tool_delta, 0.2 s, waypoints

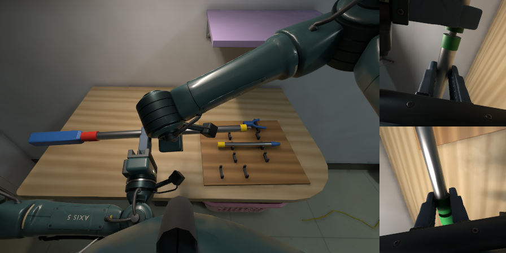R -39 353 323, 3 82 57, 6 57 -82, 23. L -117 352 314, -6 -17 98, 1 99 17, 21. Base. Head -3 46. Camera 529, 0 72 70, 100 0 0

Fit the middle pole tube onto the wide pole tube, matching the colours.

R499500499489499500477 L502499500501501500480 B500500500 E502500
